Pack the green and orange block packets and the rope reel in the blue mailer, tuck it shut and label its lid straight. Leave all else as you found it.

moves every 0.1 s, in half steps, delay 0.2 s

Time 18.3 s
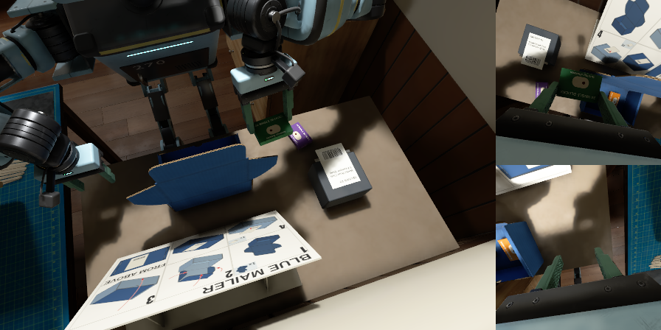C566 R411655306500600500404500471061e337612325 L507629328515593465407501463073e558600389

L412562484498506501500
L412564484501506502500
L412562484500506500500
L412564484500506500500e436516444
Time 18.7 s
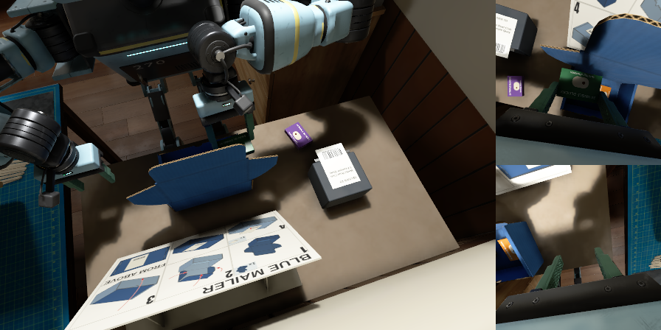C566 R411655306500600500404500471061e337612325 L488643324513593465406500466073e547603376

L412564484500506500500e433520447
L419558485e437520454
L450536491498502501500
L482512497
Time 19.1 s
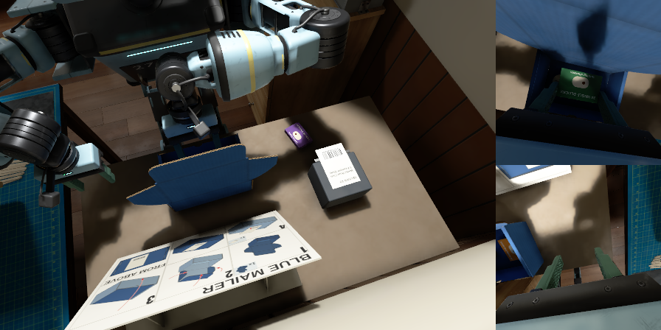C566 R411655306500600500404500471061e337612325 L468657320512593465405501470073e532607364

hold
R500500500
hold
hold
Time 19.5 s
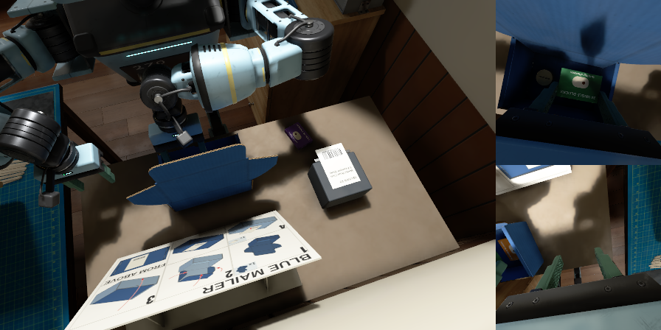C566 R411655306500600500404500471061e337612325 L464660320512593464405500470073e531607363

L498532501
L498566504
L500574503
L498560501
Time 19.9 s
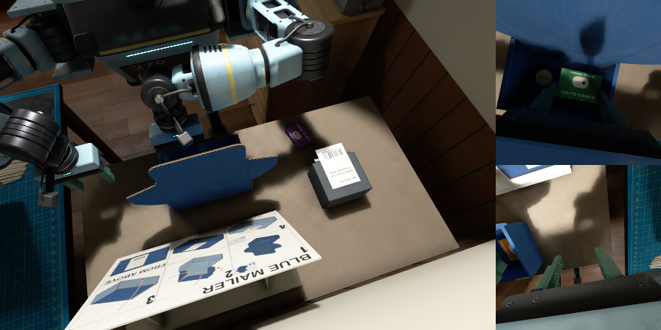C566 R411655306500600500404500471061e337612325 L464665320512593464405500470073e531611362

L498544501
L498530501500502500512e500512497
L500516500e500500500
L500504500500500500500
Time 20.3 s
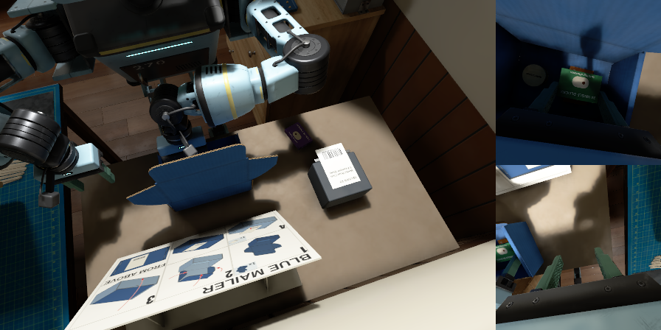C566 R411655306500600500404500471061e337612325 L464677320512593464405500470074e531617360

hold
L500498500
hold
hold
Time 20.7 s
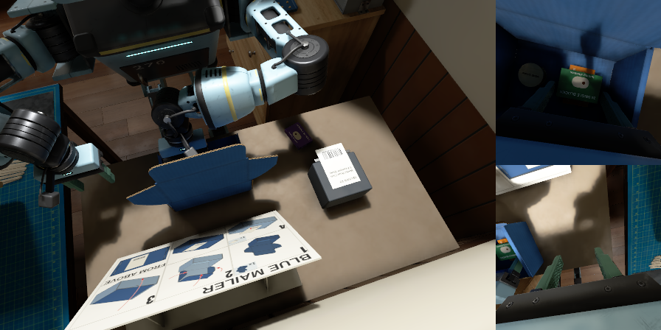C566 R411655306500600500404500471061e337612325 L464678320511593464404500470085e531616360

L500462500
L500424500
L498408501
L498418501
R500500500 L500450500e495472507
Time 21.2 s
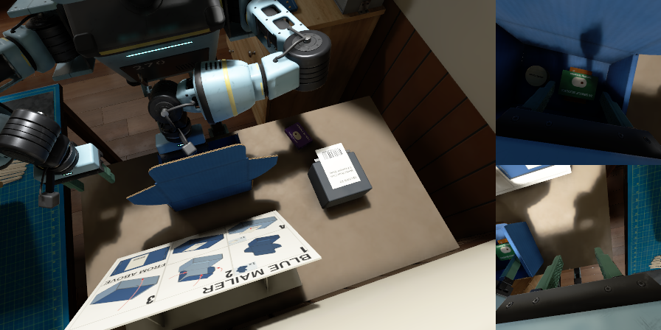C566 R411655306500600500404500471061e337612325 L464667320511593464404500471085e531610362

L500484500e498484504
hold
hold
B499500501
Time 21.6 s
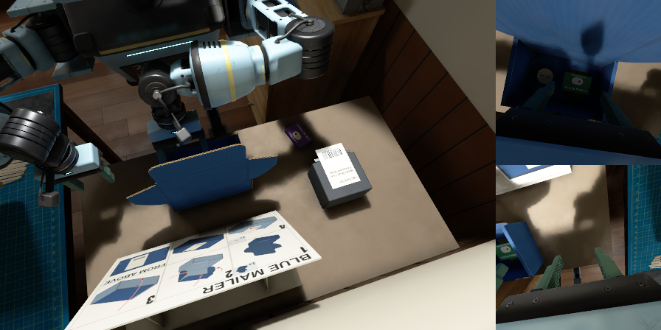C566 R411655306500600500404500471061e337612325 L464658321511593464404500470085e530606363

B491498505
B476496513
B462493521
B453491526
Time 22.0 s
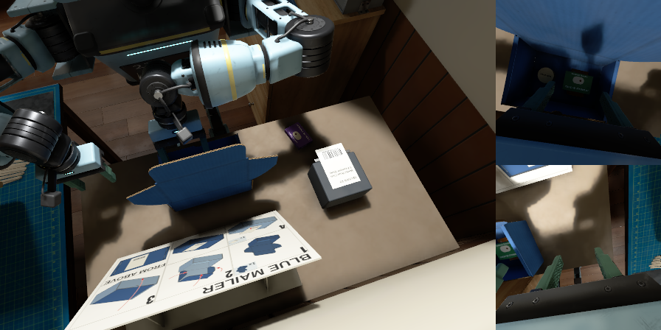C566 R412656309500600500405500469061e337612327 L464659324512593465405500469085e530606369

L498496504 B453491527
B461492522
B475495514
hold
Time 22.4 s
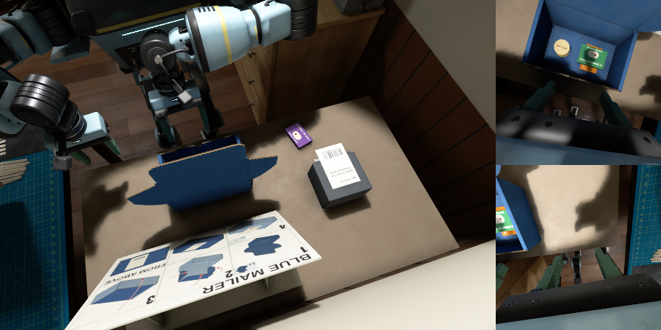C566 R411655327500600500408500462061e336612338 L462658346515593465408500462085e525606394

hold
hold
hold
hold
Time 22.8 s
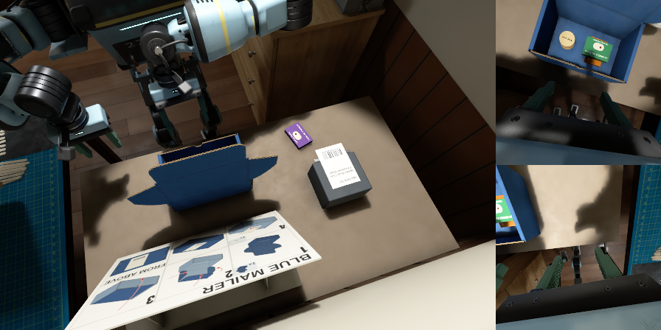C566 R411656327500600500408500461061e335612339 L462659347515593466408500461085e524606397

hold
hold
R516480476507522496474 L537476494494526502460
R532458451513546494500 L574450491488552505460
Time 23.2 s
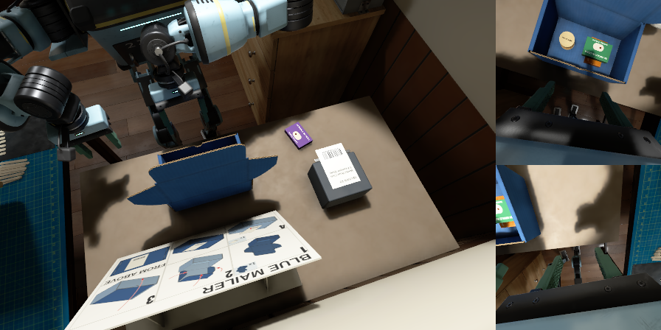C566 R411655328500600500408500461061e335612339 L462658347515593466408500461085e524606396

R543450442516554494500 L594442493487562509460
R541456443516554494500 L591444493487562509464
R535464446515554493500 L586446489485562507500e576524588
R533470453515552493500 L582448485485562505500
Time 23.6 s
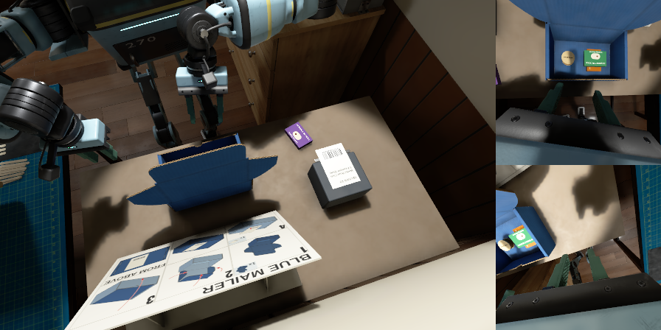C566 R419646316506599510400506498035e344609337 L480647346493589455400493502042e545610414

R528476462515552493500e527488498 L580458476485562505500
R526484469515552493500 L576470466487560506500
R525486471515550493500 L571482454485560507500
R525488471515550493500 L568492447484560506500
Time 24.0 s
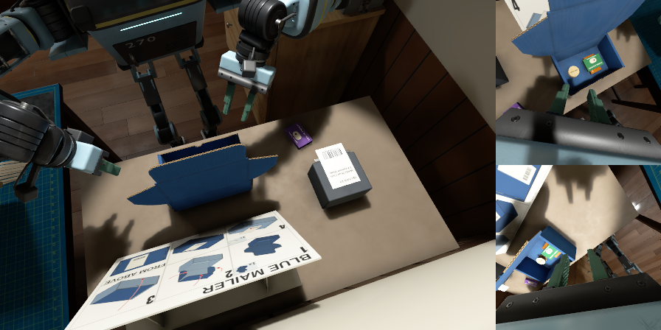C566 R425641308517597516408510538035e351607336 L497638341468583455412491547035e554617426

R523488472512548492500 L561500445487556503500
R522490476510542494500 L552504444487550503500
R519492479512536495500 L545506448488544505500
R514494483509528498500 L537506460491534502500
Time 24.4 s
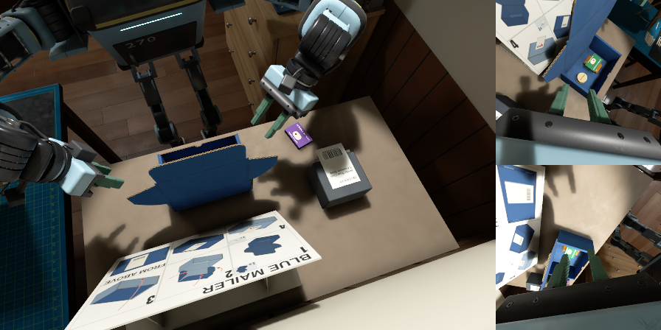C566 R431638302528594518428509569035e354607335 L511637329447577465439494579035e551624418

R510496487506522498500 L528502471493524501500
R509496489505518496500 L523502478494520500500
R508496491505518496500 L523502478494520500500
R509498489504516499500 L523502475496520501500
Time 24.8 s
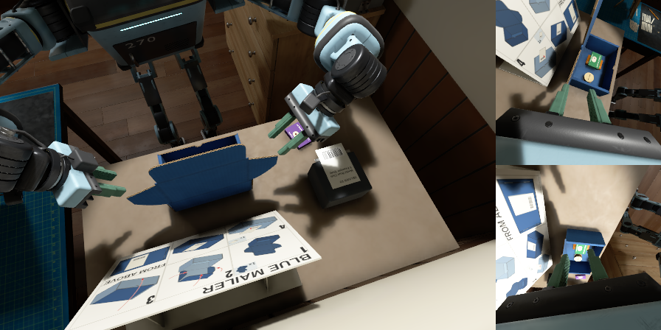C566 R433637298533593517442506581035e356607335 L518638322439574474458497591035e543623408

R510496487506520498500 L522502476496518501500
R517494480509532495500 L512502487497512500500
R520490475513542494500e510492502
R517492483509530495500
